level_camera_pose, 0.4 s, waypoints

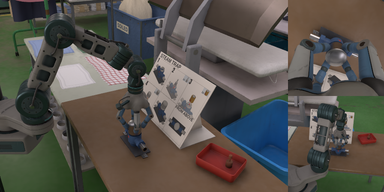R -25 697 1001, -1 100 1, -15 -1 99, 47, tips 0 -33 156, 34 0 157, 0 32 157, -32 0 157. Base. Camera 799, 1 49 87, 100 -2 0
R494674500499600501485499599047t500500500i500500500m500500500r500500500 B500500500

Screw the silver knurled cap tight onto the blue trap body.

R494674500499600501569500573032t500524490i463500480m500464480r538500478
